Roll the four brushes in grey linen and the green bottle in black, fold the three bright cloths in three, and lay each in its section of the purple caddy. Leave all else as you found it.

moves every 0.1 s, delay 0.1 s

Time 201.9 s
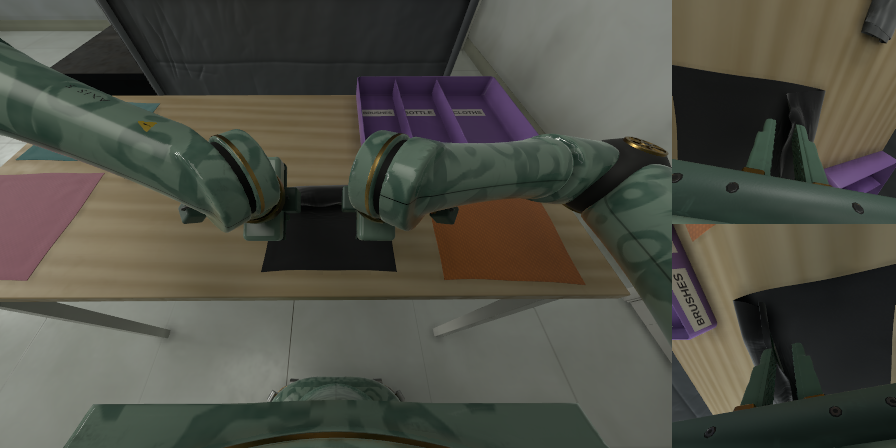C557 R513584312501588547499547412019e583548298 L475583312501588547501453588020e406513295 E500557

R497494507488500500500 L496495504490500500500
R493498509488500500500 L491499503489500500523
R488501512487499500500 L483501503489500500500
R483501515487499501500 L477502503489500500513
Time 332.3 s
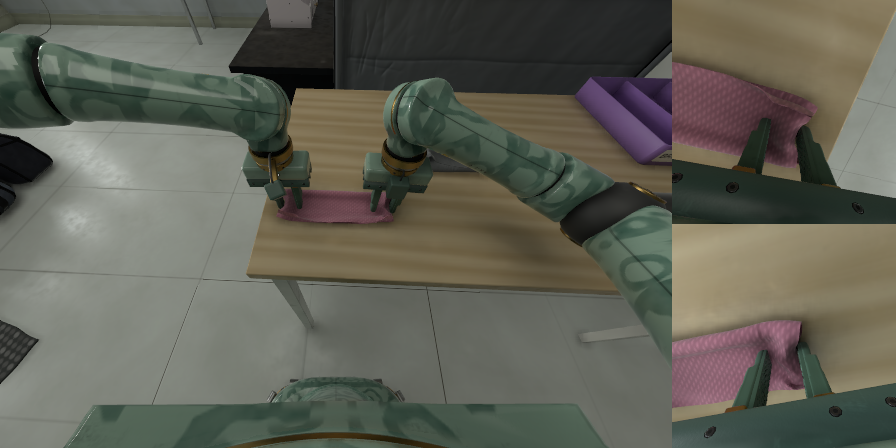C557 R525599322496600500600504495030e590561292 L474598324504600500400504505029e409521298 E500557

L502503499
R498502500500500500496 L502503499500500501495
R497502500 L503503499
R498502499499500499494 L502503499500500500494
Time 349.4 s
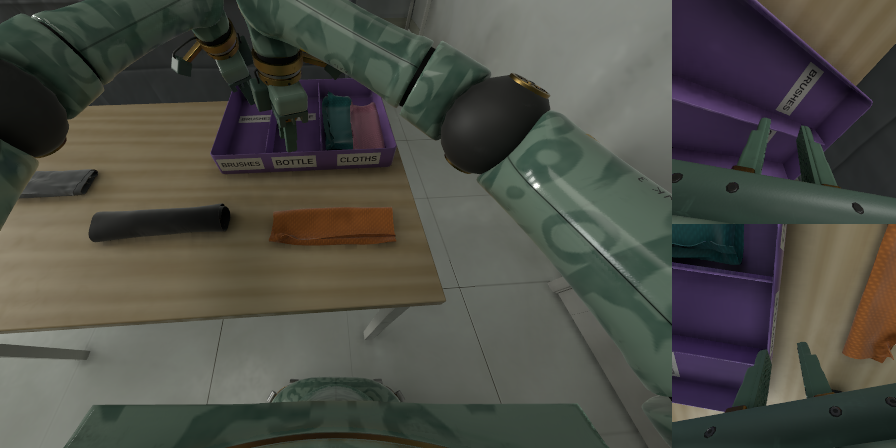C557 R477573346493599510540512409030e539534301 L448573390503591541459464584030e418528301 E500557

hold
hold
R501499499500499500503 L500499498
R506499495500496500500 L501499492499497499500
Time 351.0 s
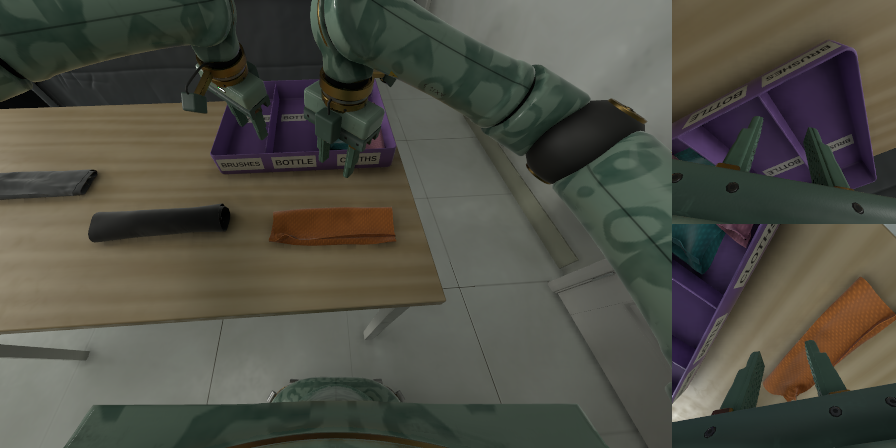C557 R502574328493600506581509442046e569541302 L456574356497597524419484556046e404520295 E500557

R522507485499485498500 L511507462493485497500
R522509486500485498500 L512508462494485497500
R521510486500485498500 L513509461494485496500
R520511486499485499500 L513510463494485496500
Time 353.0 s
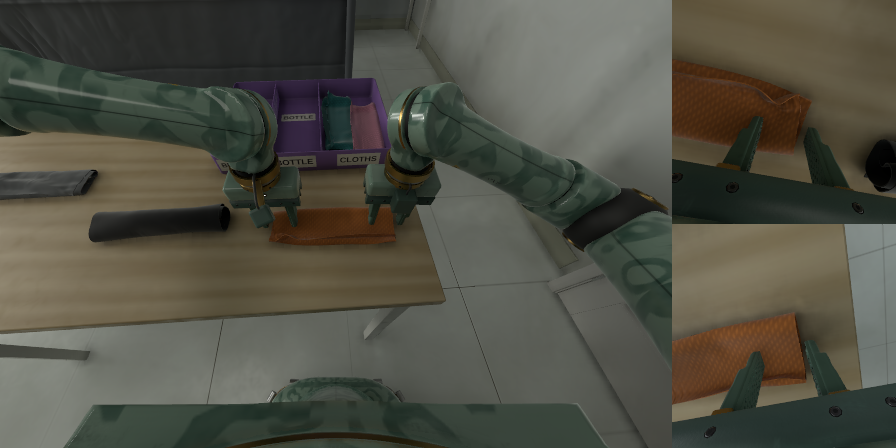C557 R525597312497600500600503501046e591563289 L471596310503600500400503499046e402521294 E500557

R499505499 L500506499
R499503499 L500503499
R500502499 L500502500
R500502499500500500496 L500503500500500500496
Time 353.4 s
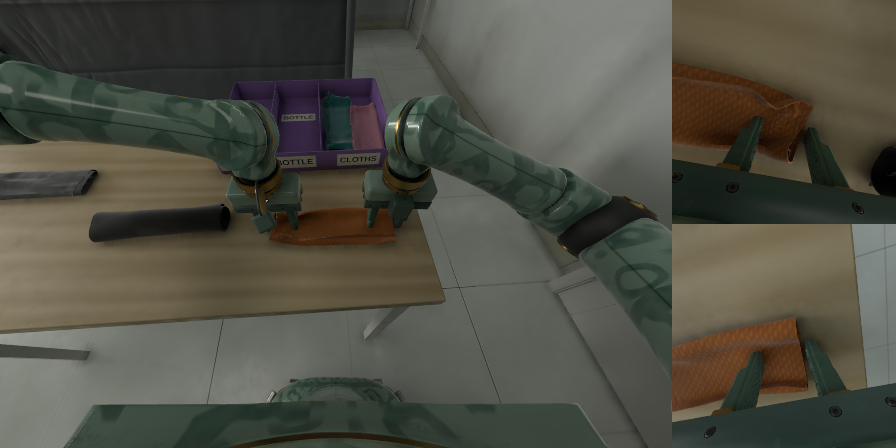C557 R525599312497600500600503501046e591565289 L471598310503600500400503499046e402522295 E500557

L501503500
R498502499499500500495 L501503500500500501494
R497502499 L501503500
R498502500500500500496 L501503500500500501496
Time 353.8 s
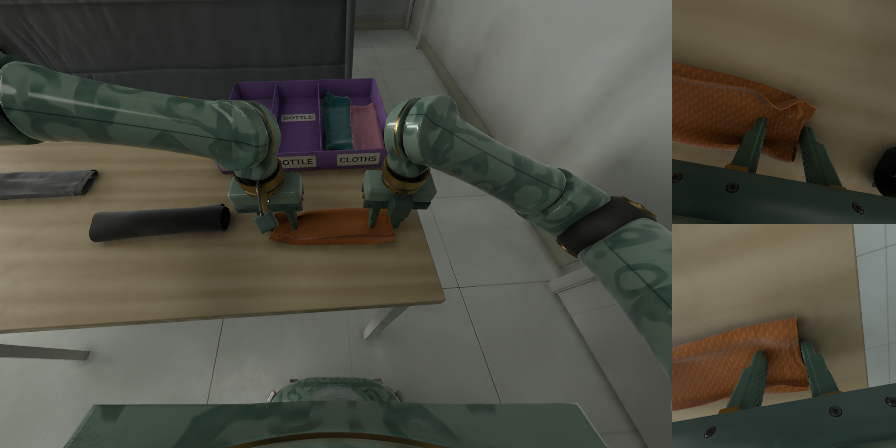C557 R524599312497600500600503501037e591565289 L472598311503600500400504499037e402522295 E500557

R497502500 L502503500
R498502500500500500496 L501503499499500501496
R498502500 L502503500
R498502499499500499495 L501503500500500501496
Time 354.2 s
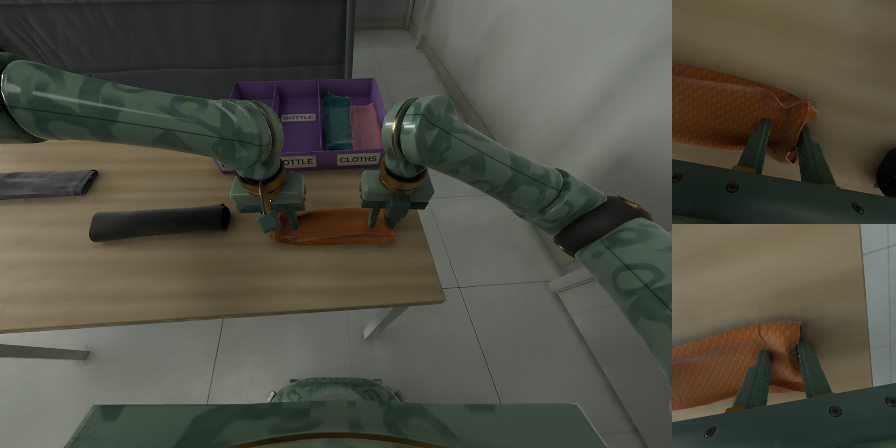C557 R523599312496600500600504501029e590565289 L473598311503600500400503499029e403522296 E500557

R498502499 L502503499
R498503500500500499495 L501503499500500500494
R497503500 L502503500
R498503499500500500495 L502503500500500501495
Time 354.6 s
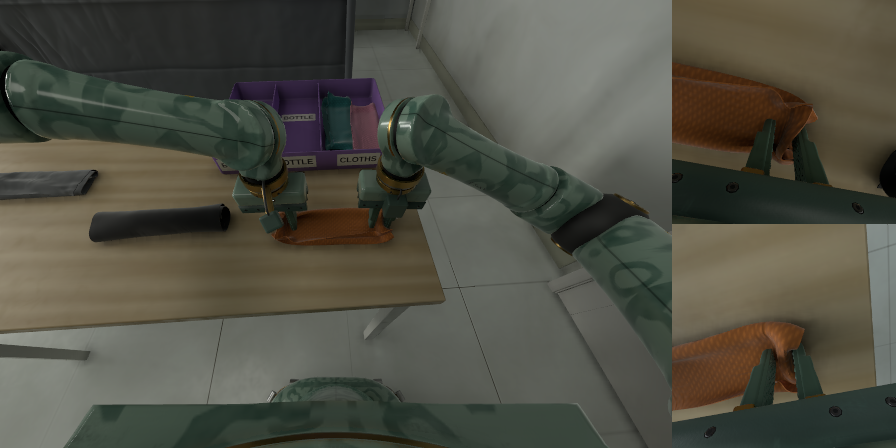C557 R522599312497600500600503501020e589565290 L474598311504600500400504499020e404522296 E500557

R497503499 L502503500
R498503500500500499496 L502503500500500501495
R497503500 L503503500
R498503499500500500493 L502503500499500500493
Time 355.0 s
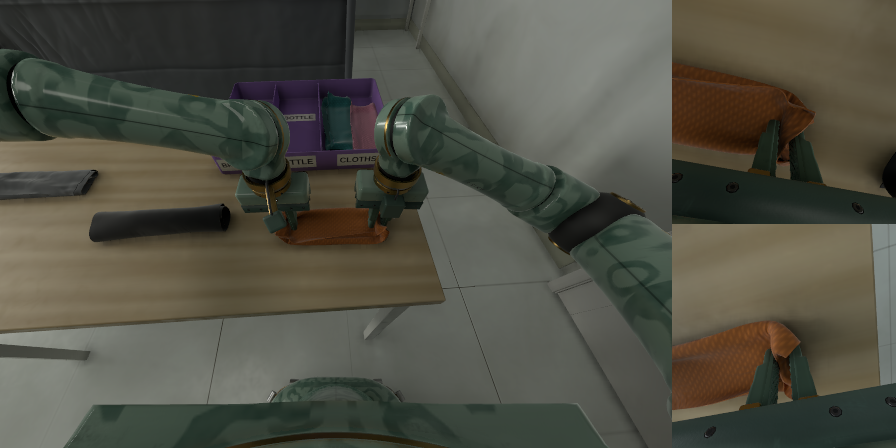C557 R521599312497600500600503501013e588565291 L475598311503600500400503499013e405522296 E500557

R498503499499500500494 L503504500499500500493
R497503499499500500494e496505499 L503504499
R498503499500500500494
R499503500500500500495
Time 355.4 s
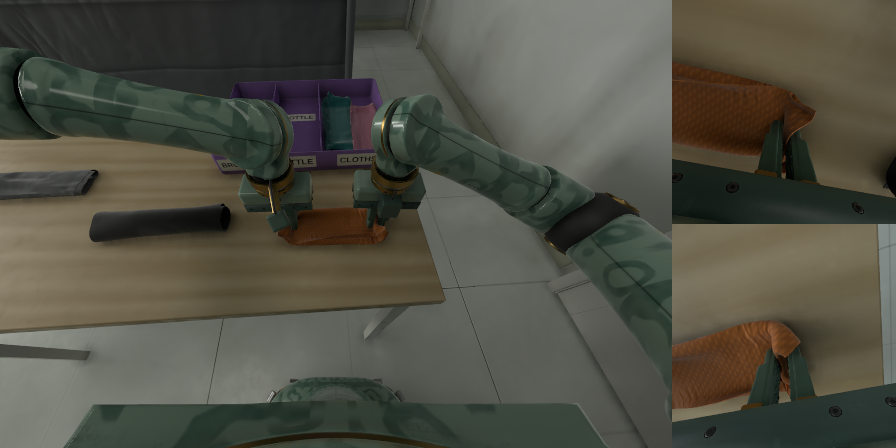C557 R520599312497600500600503501011e587565291 L476598311503600500400503499006e406522297 E500557

L500504499500499500490
hold
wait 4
R500501500 L501502499
R499498499 L501499499
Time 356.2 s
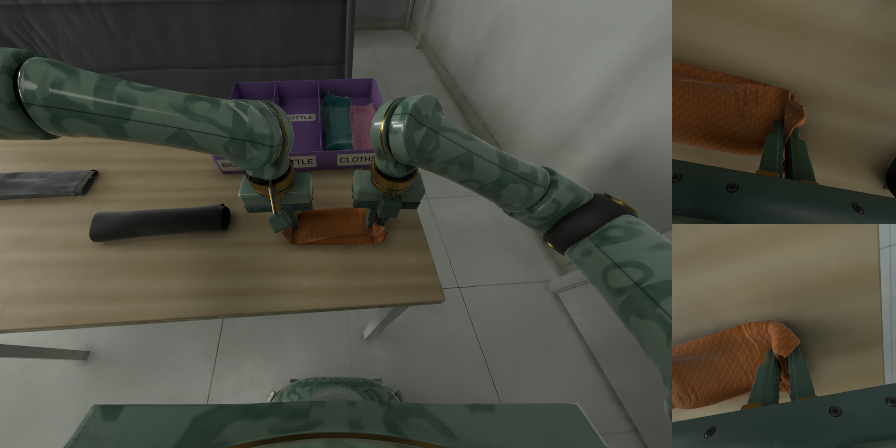C557 R520599312497600500600503502011e587565291 L476598311503600501400503498004e406522297 E500557

R499494499 L501495500
R499490500 L500490500
R500486501 L500486501
R500482503 L500483503
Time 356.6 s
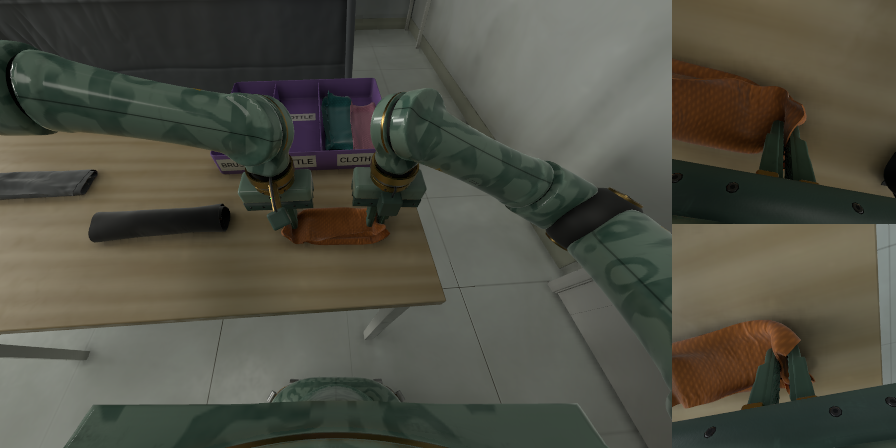C557 R520595312497600500600503502010e587561292 L476595311503600500400503498004e406519296 E500557

R499478506 L499478506
R499475509 L499474509
R499470512 L499469513
R498466514 L499466515
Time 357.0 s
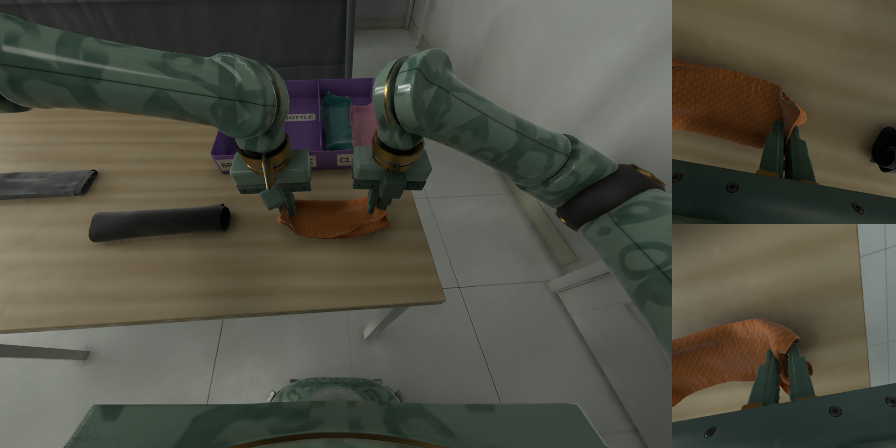C557 R520586315497600500600503501010e586551296 L476585314503600500400503498004e406513295 E500557

R498462516500499500500 L498462517
R498462517 L498462517
R499475511 L499476511
L500492503
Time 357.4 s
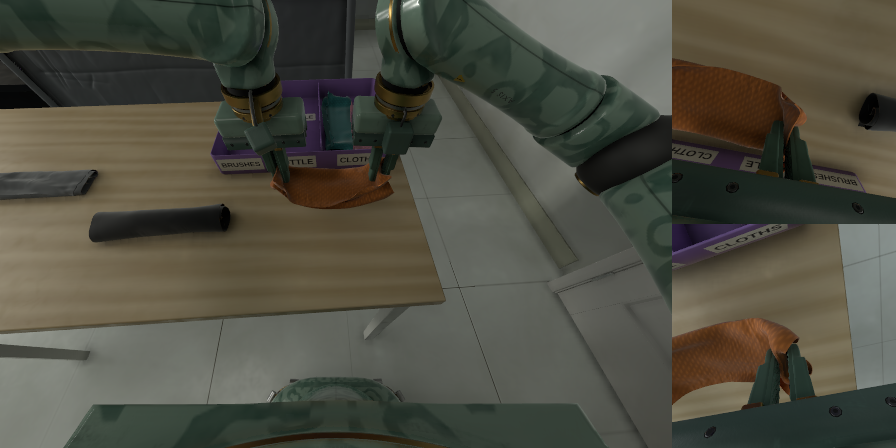C557 R519571322497600500600503502010e584541299 L475571321503600500400503498004e407507293 E500557

hold
hold
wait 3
L499500500
hold
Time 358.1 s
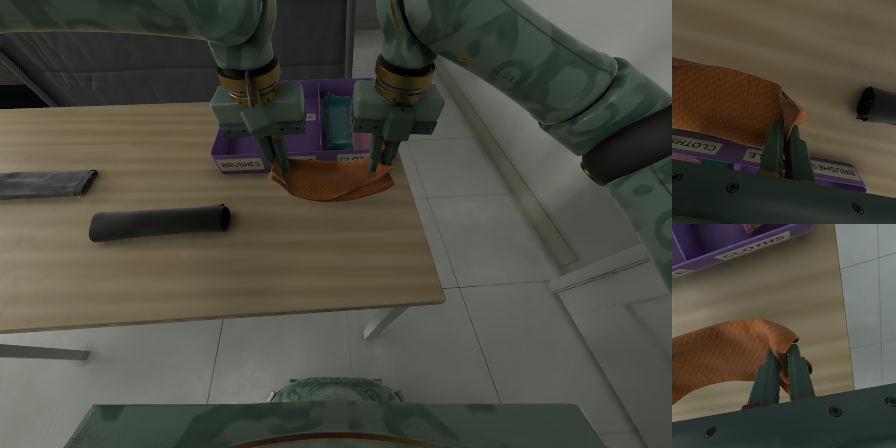C557 R519569323497600500600503502010e584539299 L475569322503600500400503498004e408506293 E500557

hold
hold
B501500499
B503501493
B506501485
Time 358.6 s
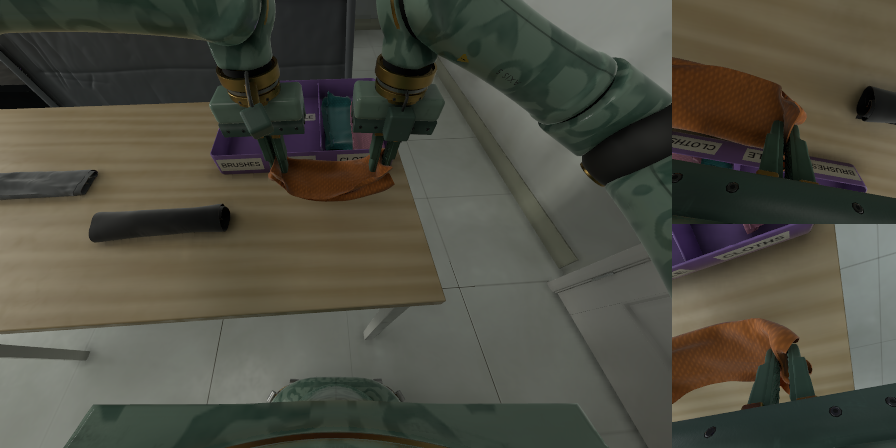C557 R519569323497600500600503502010e584539299 L475569322503600500400503498004e408506294 E500557

B510501477
B513502470
B515502465
B517502462
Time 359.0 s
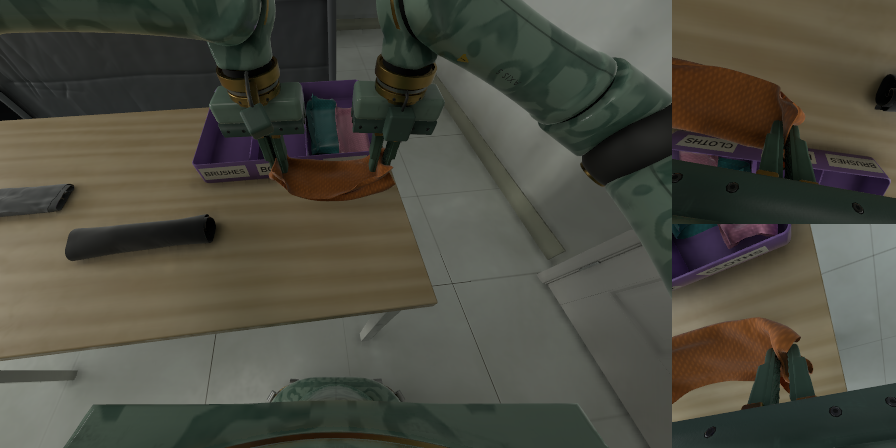C557 R519569323497600500600503502010e585539299 L475569322503600500400503498004e409506295 E500557

B518503460
B517503459
B517502461
B516502465
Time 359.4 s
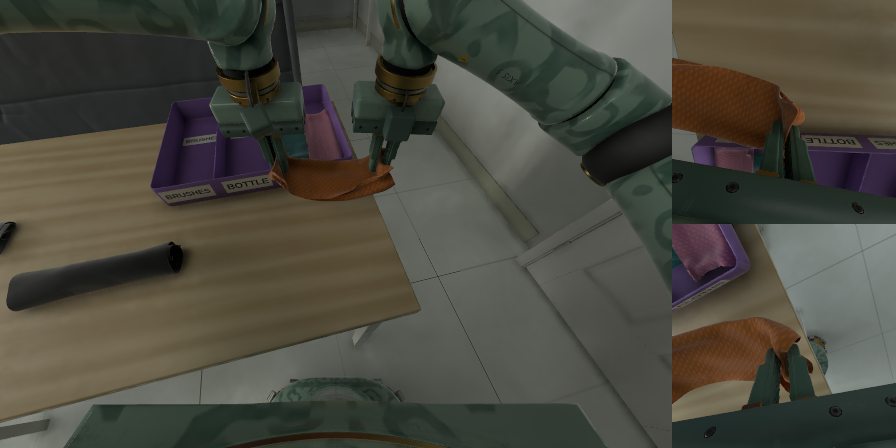C557 R519569323497600500600503502010e585539299 L475569322503600500400503498004e409506295 E500557

B513502470
B510502476
B508501483
B504501491
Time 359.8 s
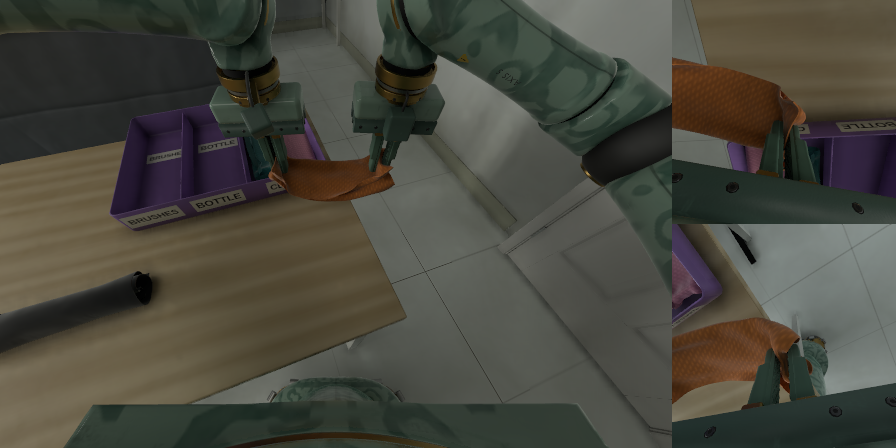C557 R519569323497600500600503502010e584539299 L475569322503600500400503498004e408506294 E500557

hold
hold
hold
hold
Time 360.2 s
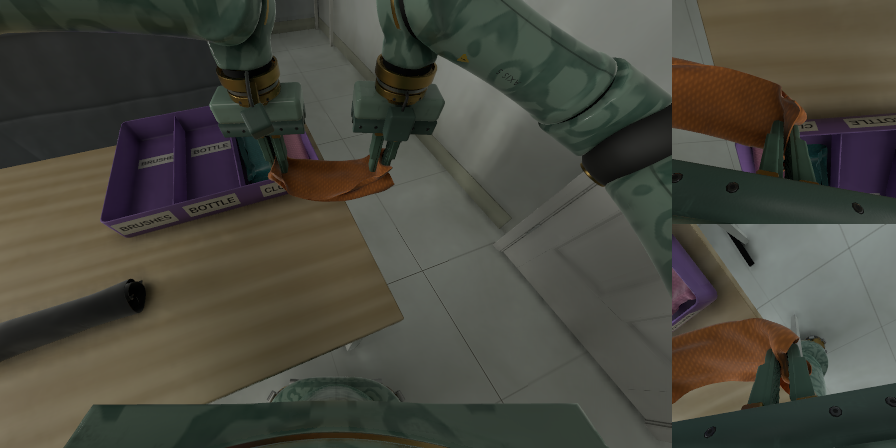C557 R519569323497600500600503502010e584539299 L475569322503600500400503498004e408506293 E500557

R497499501500503501500 L496499506501503501500
R493499502500506501500 L493499512502506501500
R490499504500508501500 L491500517503508501500
R489500505501509502500 L490500519503509502500
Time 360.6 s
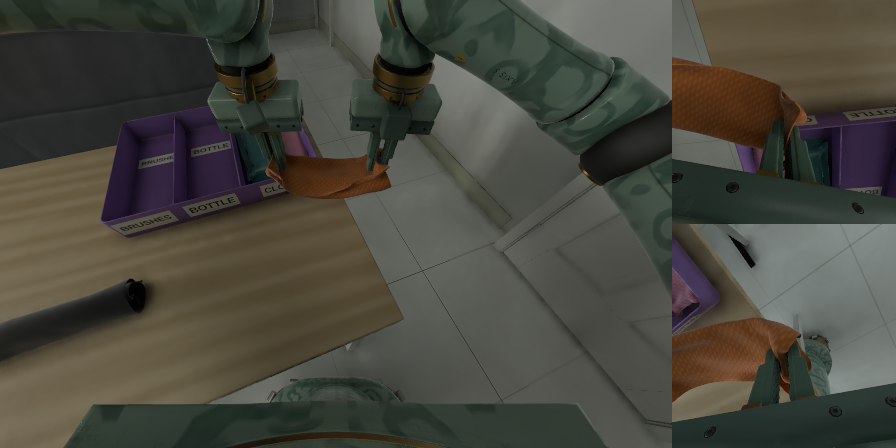C557 R517569324496600500600504496010e582539300 L473569325502600502400502504004e407507293 E500557

R488500505501510502500 L489500520503510503500
R487499505500511502500 L490499521504511503500
R486499506500512502500 L489500523504512502500
R485500506501512503500 L488500524504512502500
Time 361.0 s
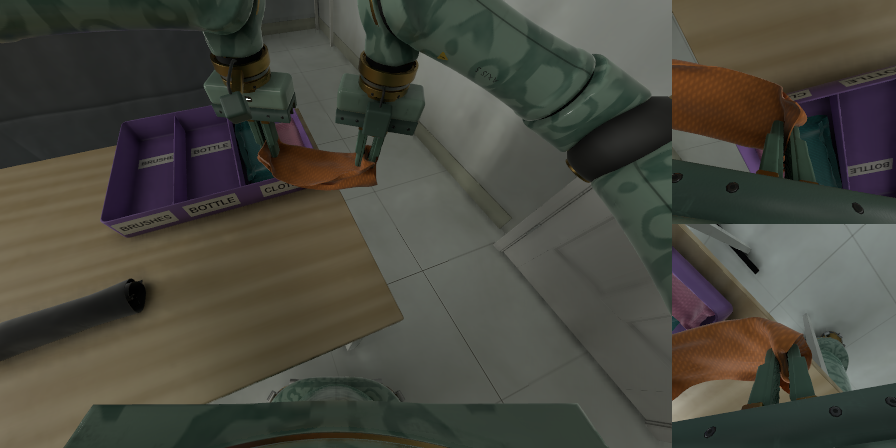C557 R511569327493600502598507480010e578538301 L469569335500600506402498520004e407511294 E500557

R484500506501512503500 L488500525504512503500
R482499507501512502500 L489500526504512503500
R481499507501513502500 L489500527505513503500
R481500507501514503500 L488500527505514503500
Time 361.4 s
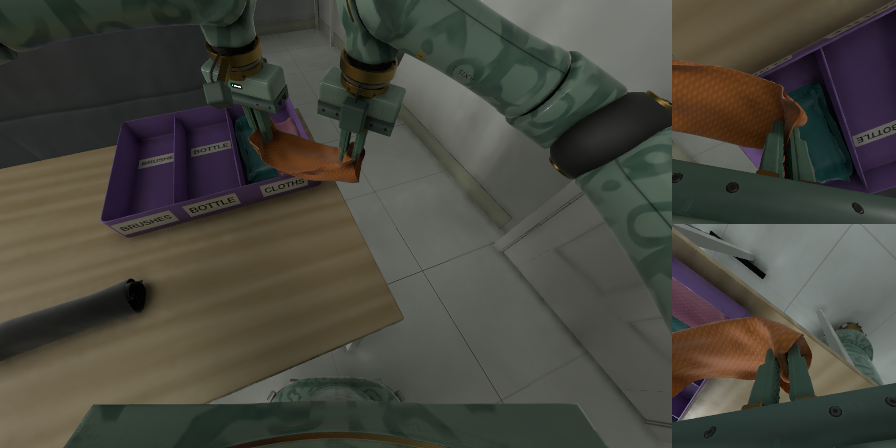C557 R504570330491599505592510462010e572538302 L464569346498599511407493537004e408515296 E500557

R480500508501514503500 L489500527505514503500
R479500509501514503500e481503502 L490501527505513503500
R478501509501514503500 L490501527505513503500
R478501508500513503500 L491501526505514502500
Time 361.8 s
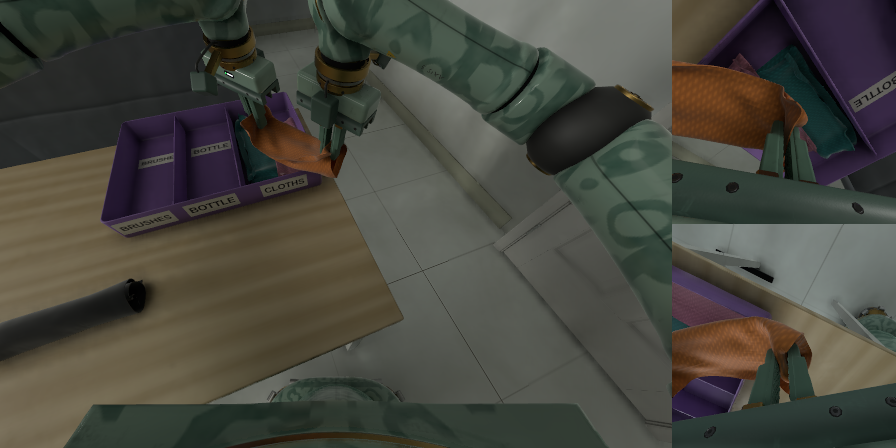C557 R496570333488599508583514446010e566538303 L460570357497598518416488553004e409518297 E500557

R478500508501513503500 L492501525505514503500
R478501509501514503500 L492501525505514503500
R478502510501513502500 L492501525505513503500
R478501510501513502500 L493501524504513502500
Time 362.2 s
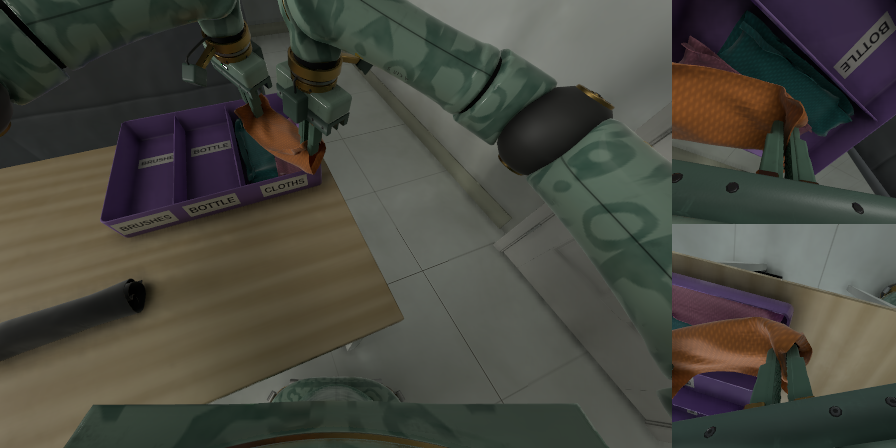C557 R486571339486598512567518428008e554537303 L455570370498597525431480570004e413524299 E500557

R478501509501513503500 L494501522504512502500
R479501509501512503500 L495501521505512503500
R480502509501511502500 L495501520505512503500
R480502509501511502500 L495501519504511502500
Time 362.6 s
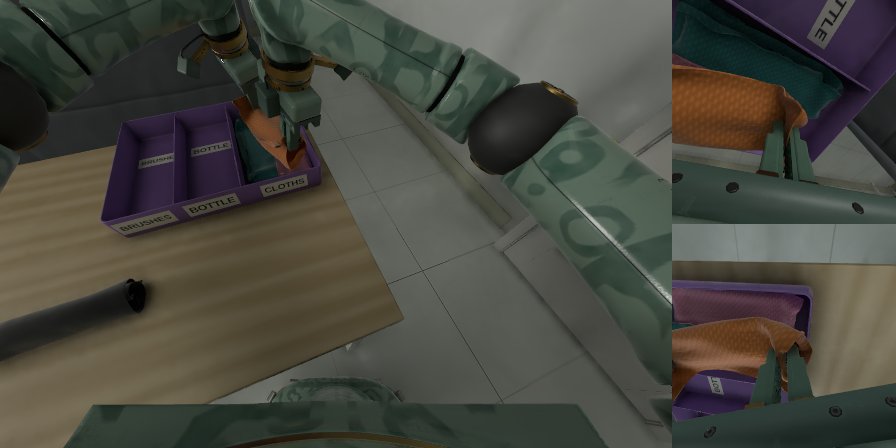C557 R478571343486598515554521418008e547536302 L453571379499595530444475579004e416526301 E500557

R481501508501510502500 L496501517504510502500
R483501508501509502500 L496500515504509502500
R485501507500509502500 L497500513503508501500
R487501506500507502500 L497501511503507501500
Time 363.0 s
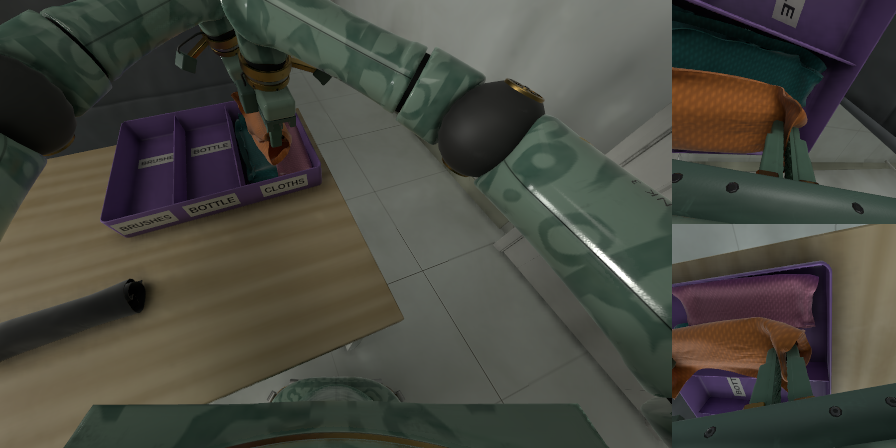C557 R469572347486597518540523411008e537535300 L451572386501594535458469585004e420528302 E500557

R492500503501504501500 L499500507502504501500
hold
R500499499
hold
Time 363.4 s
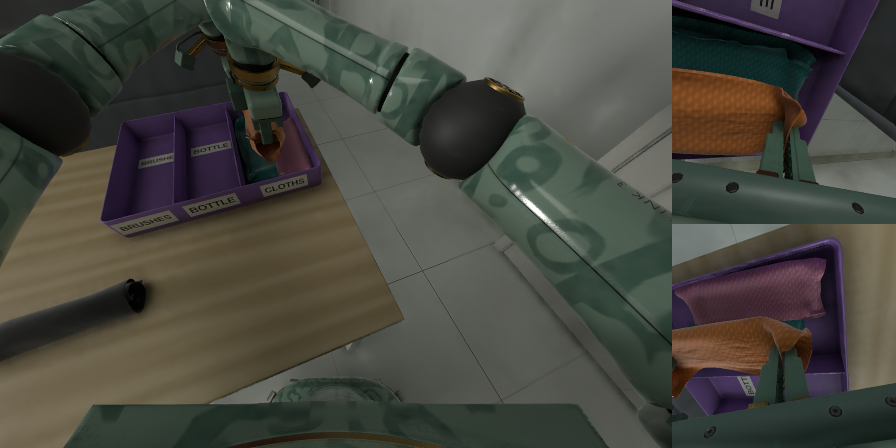C557 R466572349486597520533524409004e533534299 L451572390503593536464467587004e423529303 E500557

L499499500501500500500
hold
L500499499
hold
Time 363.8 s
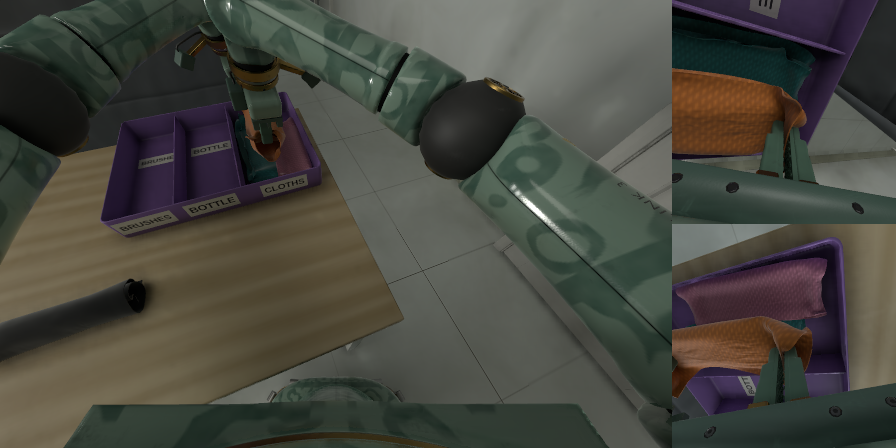C557 R466573349485597520533524409004e533534299 L450572390503593537464467587004e422529302 E500557

hold
R500510499 L500510500
R500520499 L500520500
R500523500 L499524500
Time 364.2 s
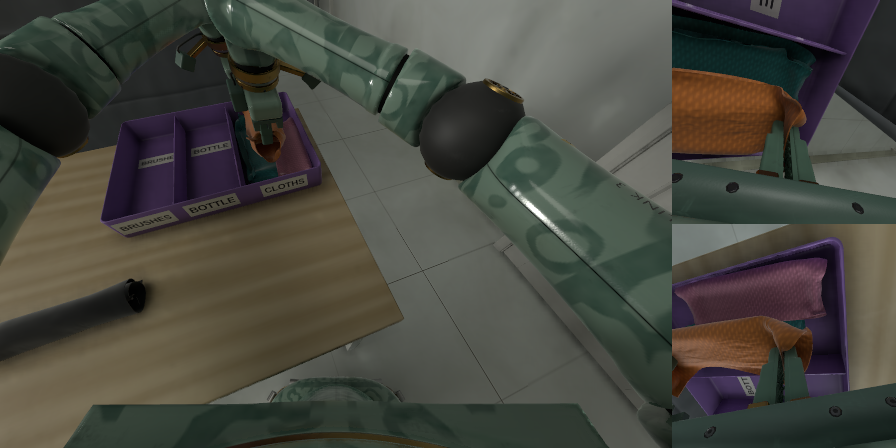C557 R466576349485597520533524409004e533537299 L451576390503593537464467587004e422531303 E500557

R500521499 L499521500
R500519499 L500518499
R500517499 L501516499
R500514499 L500513500
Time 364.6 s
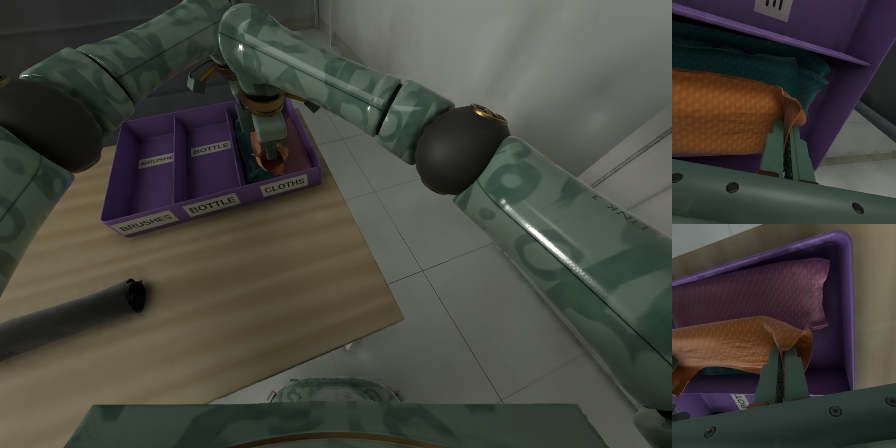C557 R466585349485597520534524409004e533541298 L450585390503593537464467587004e421536302 E500557

R501511499 L500511500
R501509499 L501508499
R500508499 L501507499
R500506499 L499505500
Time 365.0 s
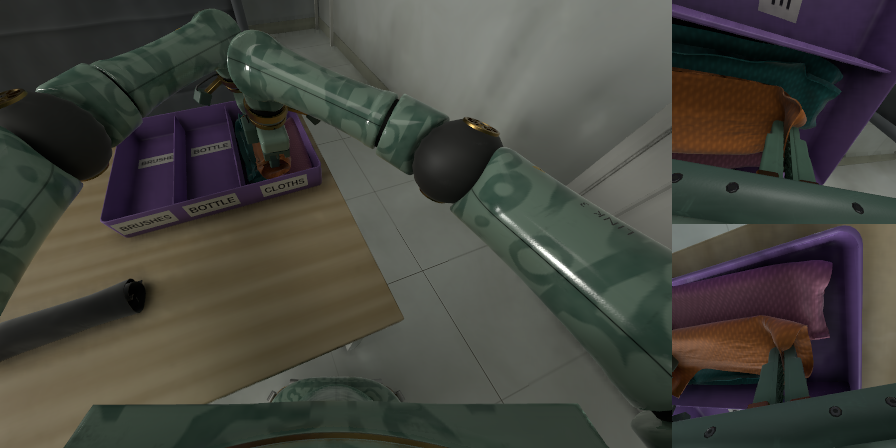C557 R466589349485597520534524409004e533544298 L450589390503593537464467587004e421538302 E500557

R500503499 L500503500
R500501499
L500500499
hold
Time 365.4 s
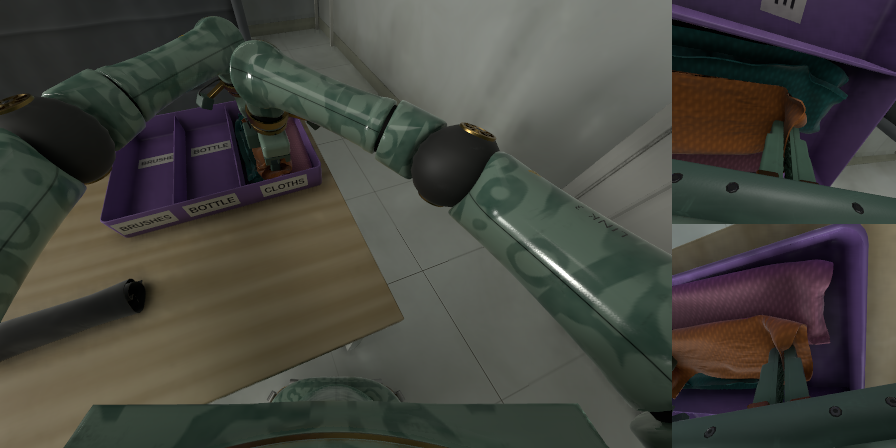C557 R466591349485597520534524409004e533545298 L450591390503593537464467587004e422539302 E500557

hold
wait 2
R501498499 L501498500
hold
L501498500
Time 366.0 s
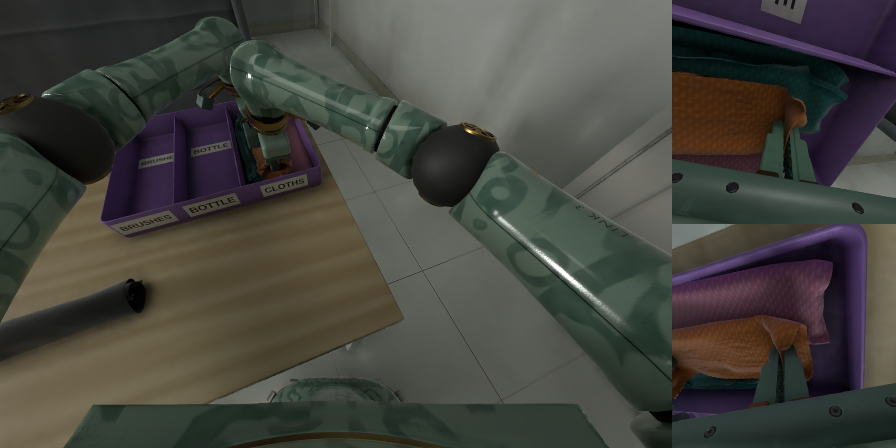C557 R466591349485597520534524409004e533545298 L451591390503593537464467587004e422539302 E500557

hold
hold
R501500498499500500505 L499500501501500500510
R501501497499500500512 L498500503502500500512
R502502496499500499500 L498500503502500500500
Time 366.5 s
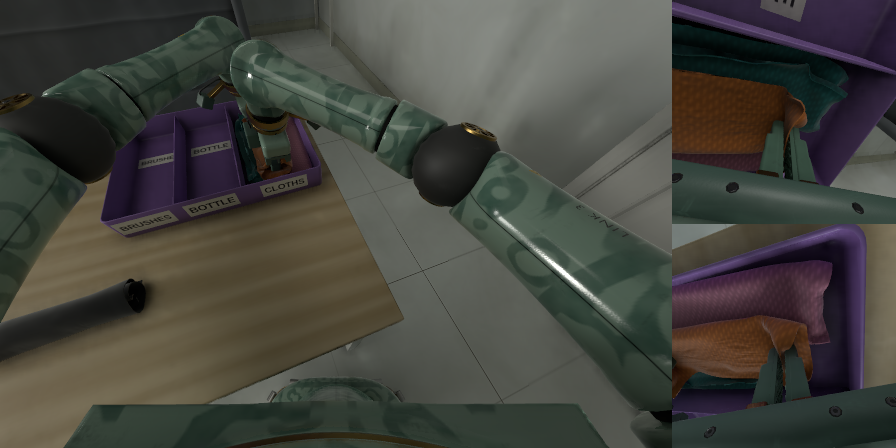C557 R466591349485597519534523409016e534545298 L450591390503593538464466587004e422539302 E500557

R502502496499500499500 L499500503502500500500
R502501494498500498500 L498500505504500500500
R503501492497500498500 L497500508505500500500
R503500492496500497500 L496499509506500500500e497499499
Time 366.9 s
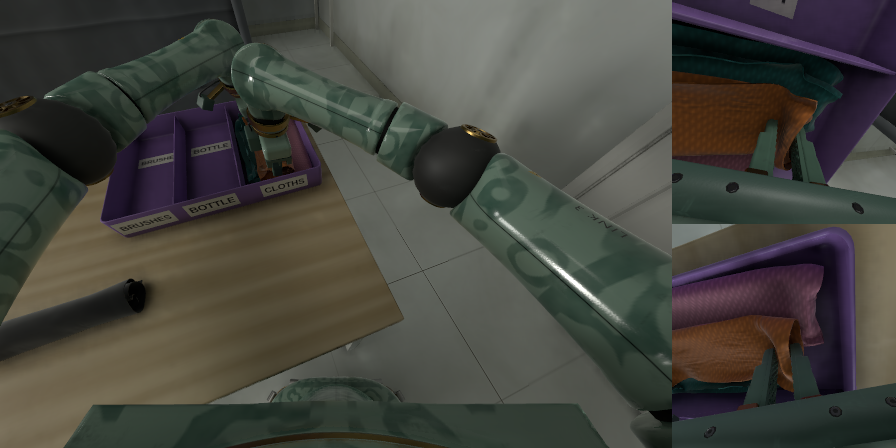C557 R467592347487598517534520408016e534545298 L450591392503591542464462585016e421540302 E500557

R504501492496500497500 L496499509506500500500
R503500491497500497500 L495499509506500500500
R503499492497500498500 L496497509506500499500
R502489494 L498488507
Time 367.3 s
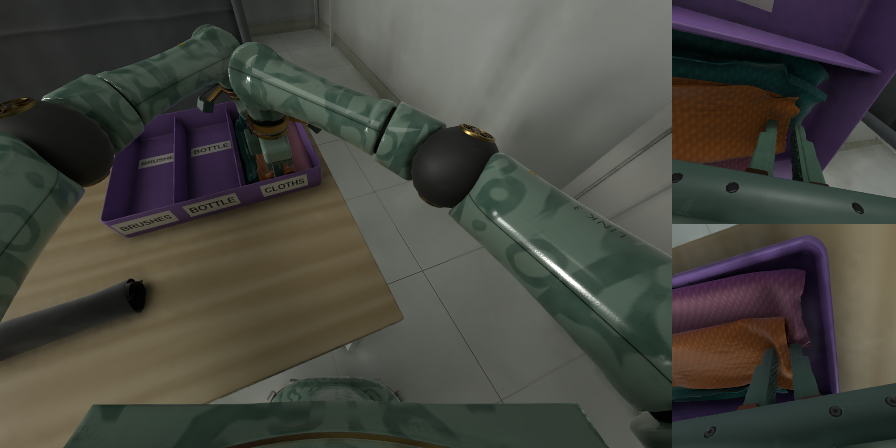C557 R468593344491599512535514407016e533545298 L448592397503587549464455582016e420540302 E500557

R503477496499500499507 L499478502502500500507
R509468494499500499500 L500470490497500501500
R515465491499500499513 L500468478491500501510
R519464490498500498500 L501467474489500501500
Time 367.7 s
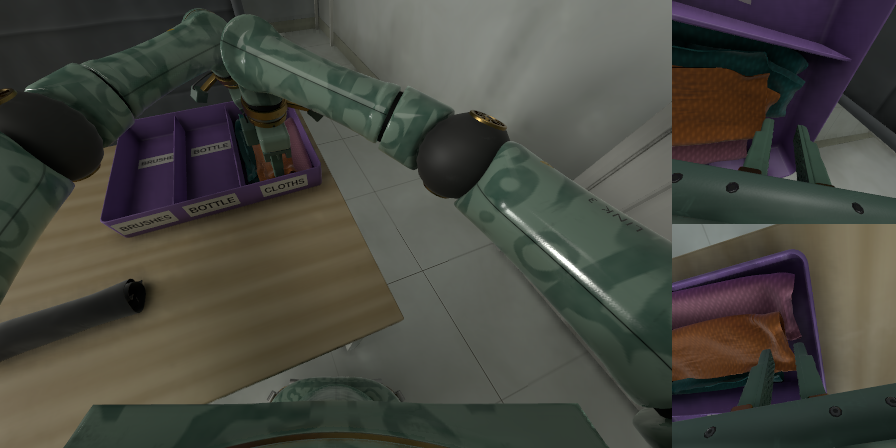C557 R471583341492599510535512407030e538539300 L447582395503588548464456582030e418534301 E500557

R518466490 L502469475489500500500
R511479493 L501480483493500500500
R504493497
hold
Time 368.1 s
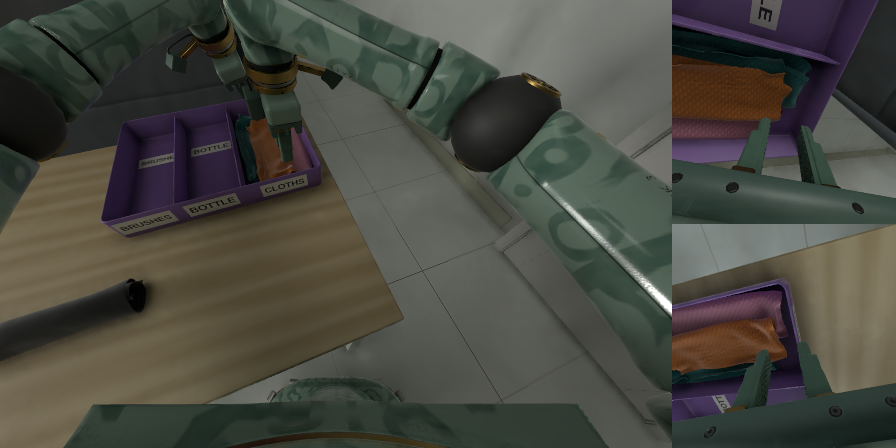C557 R476572338494599509535510407030e542534302 L448572387503592538464465587030e416529301 E500557

hold
hold
R500499499500499500500 B499505504
B497514512
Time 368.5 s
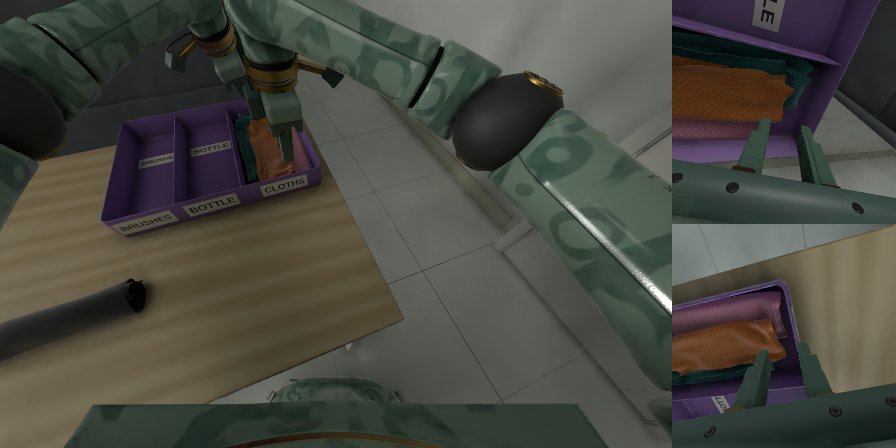C557 R477572338494599508535510407030e542534302 L448572387503593537464466587030e416529301 E500557

B495523521
B493531529
B490539535
B488545540
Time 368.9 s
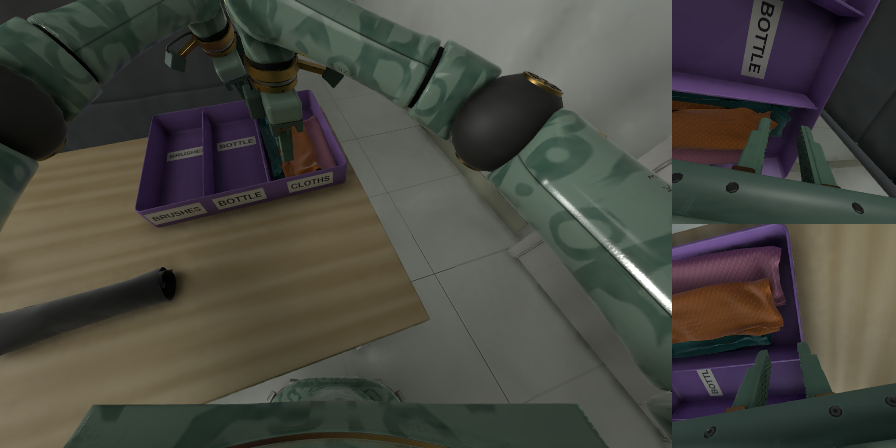C557 R476572338494599508535510407030e538534301 L447572387502593537464466587030e412529299 E500557

B487550545
B487553548
L499499499 B486554549
B486553548
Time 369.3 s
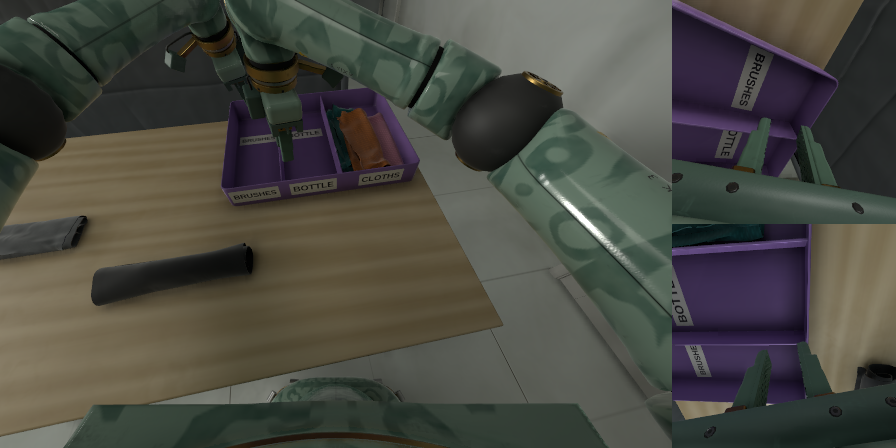C557 R477572338494599508535510407030e537534302 L448572387503593537464466587030e412529299 E500557

B487551545
B489546541
B490540536
B492532530
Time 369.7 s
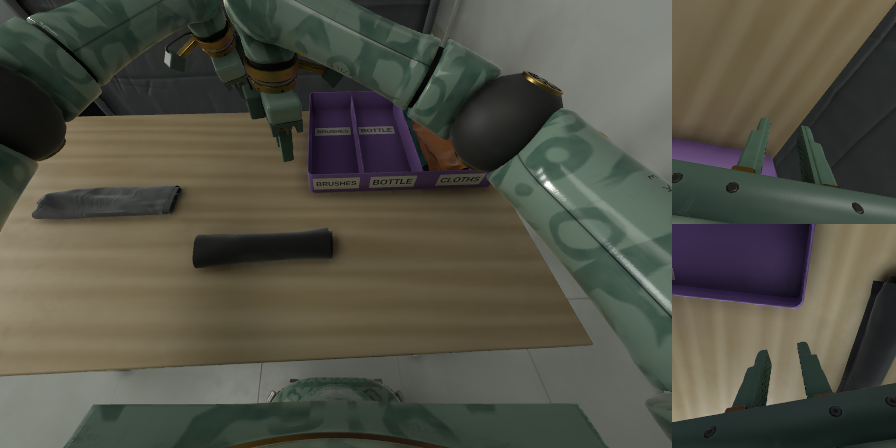C557 R477572338494600508535510407030e539534302 L448572387503593537464466587030e413529299 E500557

B494524522
B497515513
hold
hold
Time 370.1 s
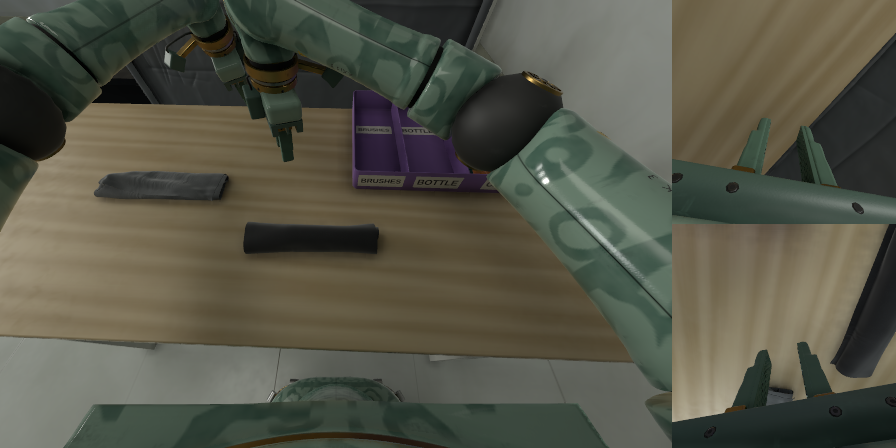C557 R477572338494600508535510407030e543534302 L448572387503593537464466587030e417529301 E500557

hold
hold
hold
hold
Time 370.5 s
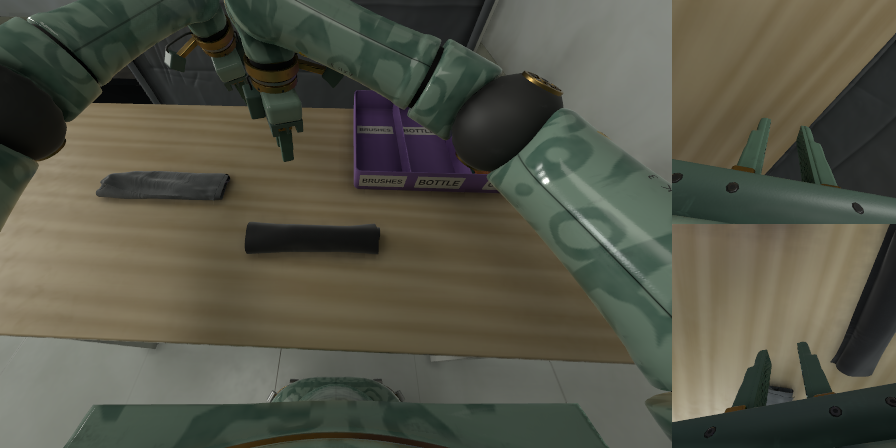C557 R477572338494599508535510407030e542534302 L448572387503593537464466587030e416529301 E500557

R512499481499506499515
R523500462498512499530
R527502457497514499500
R524504460496514498516
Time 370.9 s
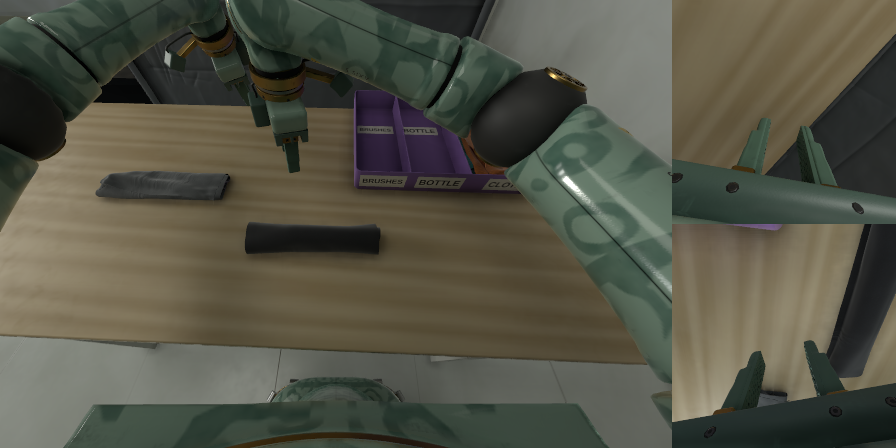C557 R481572330495600508527509404059e550533303 L447572387503593537464466587030e416529301 E500557

R520505464495514497500
R517506468495514498506
R514508472496511499500
R512510476497507499505
